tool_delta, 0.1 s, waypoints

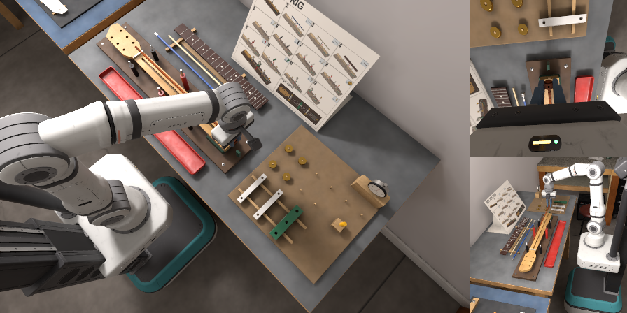R -16 769 298, 1 100 0, -72 0 -70, 16. Camera 891, -2 95 31, 100 2 0

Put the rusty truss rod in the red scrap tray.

R497505469500500500484
